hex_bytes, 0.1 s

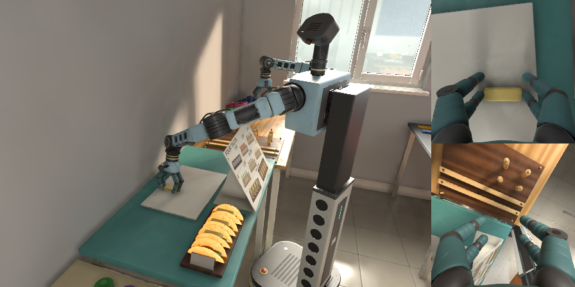R 288 481 1675, 0 100 0, 100 0 8, 53, tips 19 -35 131, 19 35 131, -19 35 131, -19 -35 131. L -212 761 1153, -12 97 -22, -88 0 48, 60, tips 19 39 131, 19 -38 131, -19 -41 131, -19 42 131. Base. Camera 1629, 0 42 91, 100 -1 0

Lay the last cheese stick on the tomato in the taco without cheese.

8008008008008008008548008008008008008008008008008008008008A181082D7D381D87A77C800800800800800800800800800800800800800800800
